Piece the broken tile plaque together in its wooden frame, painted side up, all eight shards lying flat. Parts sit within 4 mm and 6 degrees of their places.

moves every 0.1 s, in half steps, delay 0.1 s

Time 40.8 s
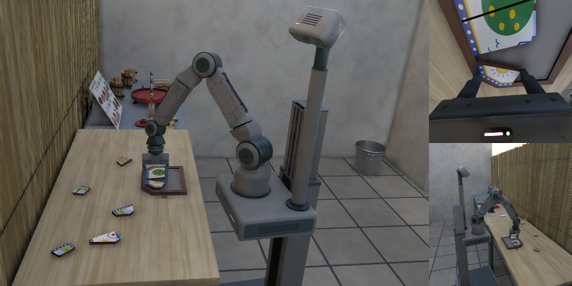C523 R449714635504595469599500515078e497587647

hold
R500500500500500500510
R500500500500500500507
hold
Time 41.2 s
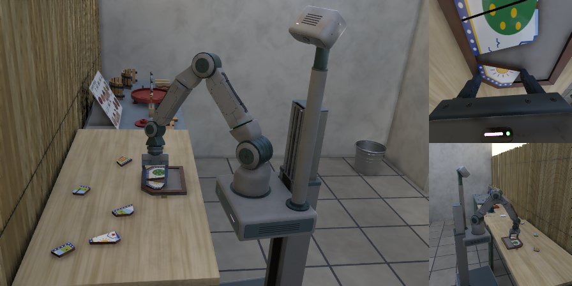C523 R449715635504595469599500515080e497587647

hold
hold
hold
R501486498502502501500
R499472497505506503500
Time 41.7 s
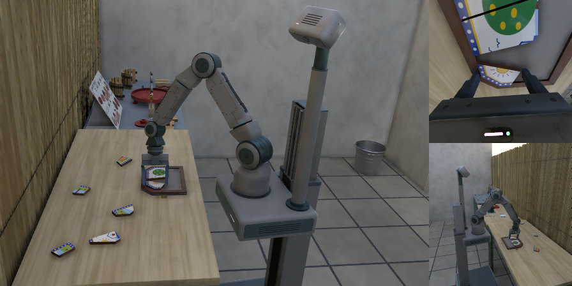C523 R449715635504595469599500515085e497587647

R494472490516524508500
R491482482527546514486
R489488474529564517500
R485490472526574520500
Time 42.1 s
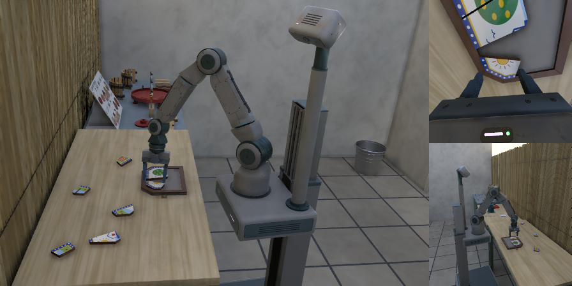C523 R448710632492598482599507492071e501581638

R482492470515582519500
R482492466504584518500
R483492467494584512500
R483494467485582508500
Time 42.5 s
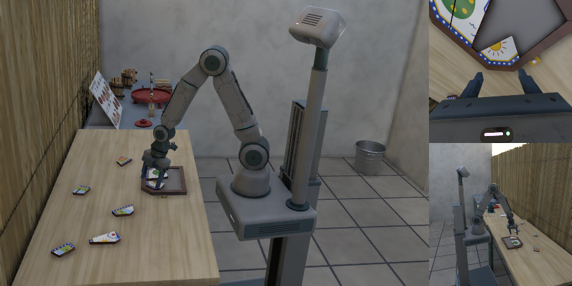C523 R444708626474597501577521440071e504576619

R482496468478582504500
R483496467476582503500
R484496465473582504500
R483496462473582504500e498506456
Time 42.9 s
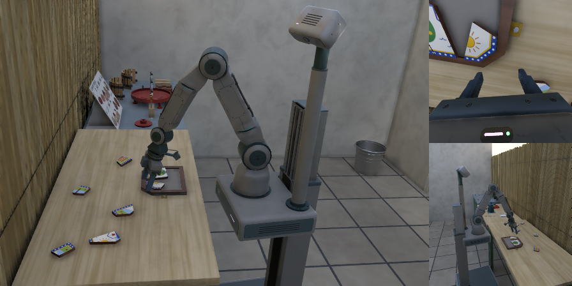C523 R441707619472596502528510404071e503576609

R482496466472584501500
R483496464472582501500
R484496465472578501500
R485498468474578502500
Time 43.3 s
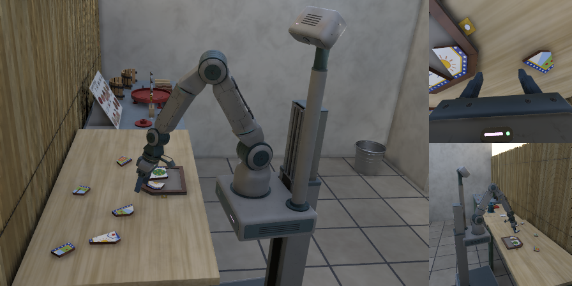C523 R437706611471596500469490406071e502577600

R484498465473580500500
R485498463470582501500
R484498465470580501500
R485498468473578500500
